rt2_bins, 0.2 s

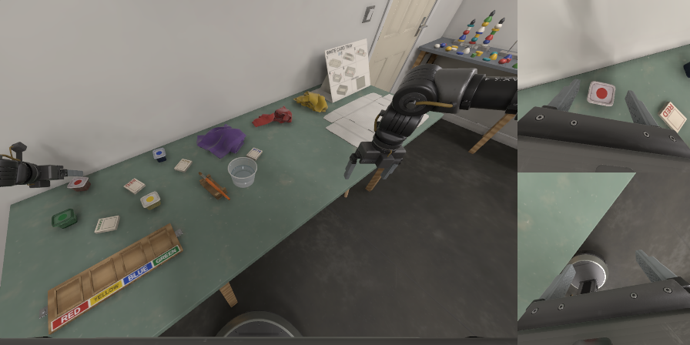R 545 -346 164, 0 0 -100, 0 -100 0, 110. L 611 719 91, 64 8 -77, 12 -99 0, 83. Base. Head 0 48. Camera 128 0 639, 67 0 -74, 0 -100 0

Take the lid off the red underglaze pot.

0 128 128 128 128 128 128 0 134 127 112 128 128 130 63 128 128 128 128 128
